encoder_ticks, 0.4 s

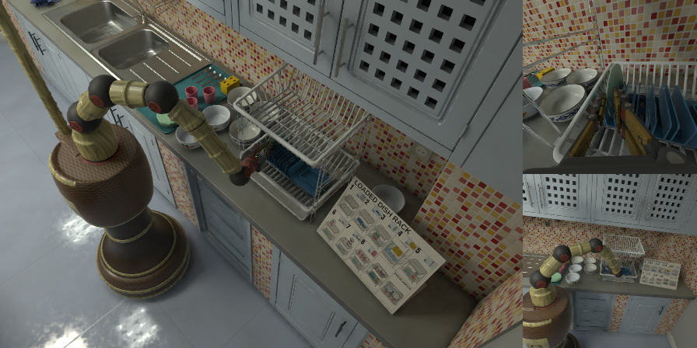R joints 62 42 29 75 85 70 41, 574 -477 135, 88 33 -34, 32 -94 -8, 15. Torso joints 272. Base. Camera -260 -1282 1424, 43 44 -79, 71 -70 0
2758,2527,2376,2906,3011,2844,2510,15,272,0,0,2048

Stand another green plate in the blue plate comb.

2777,2518,2376,2914,2994,2856,2511,15,272,0,0,2048
